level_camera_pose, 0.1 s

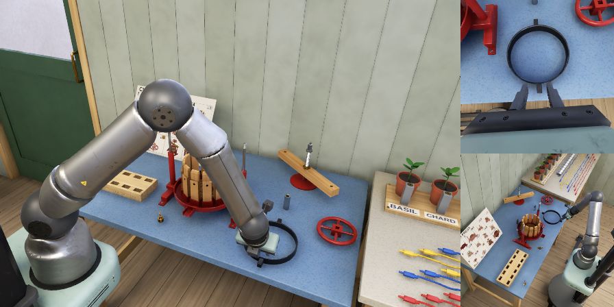R 106 761 728, 18 87 46, 93 1 -37, 38. Base. Camera 832, 1 51 86, 100 -2 0
R527690432518587546593501463038 B500500500

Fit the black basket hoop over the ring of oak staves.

R527694431519587545592500460038
